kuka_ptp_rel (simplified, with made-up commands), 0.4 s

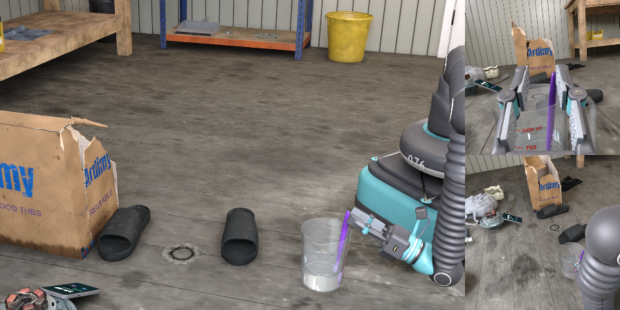R joints -42 84 105 97 -111 14, 490 100 180, 57 -73 37, -77 -64 -7, 30. Torso joints 12. Camera 1367 1017 856, -46 -80 -39, -87 50 2

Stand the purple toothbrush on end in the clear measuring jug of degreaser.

PTP_REL {A1 -8.15, A2 -14.29, A3 10.40, A4 5.86, A5 10.97, A6 -4.70}
GRIP(86.0)
